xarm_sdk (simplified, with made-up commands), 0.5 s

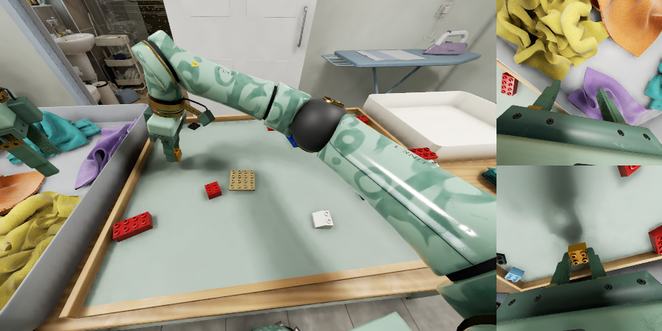R 583 92 65, 6 24 -97, -97 23 0, 30. L 559 317 116, 0 0 -100, 91 41 0, 69. Base. Head -14 46. Camera 219 -19 351, 67 -17 -72, -25 -97 0
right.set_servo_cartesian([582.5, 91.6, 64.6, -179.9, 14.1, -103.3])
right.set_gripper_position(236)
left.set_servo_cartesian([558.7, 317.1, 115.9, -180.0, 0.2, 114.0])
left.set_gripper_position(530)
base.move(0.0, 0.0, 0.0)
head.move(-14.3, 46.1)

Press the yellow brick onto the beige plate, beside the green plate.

right.set_servo_cartesian([597.0, -46.4, 86.2, -179.7, 13.8, -98.9])
right.set_gripper_position(160)
left.set_servo_cartesian([559.1, 316.2, 115.7, -180.0, 0.1, 114.0])
base.move(-0.1, 0.0, 0.0)
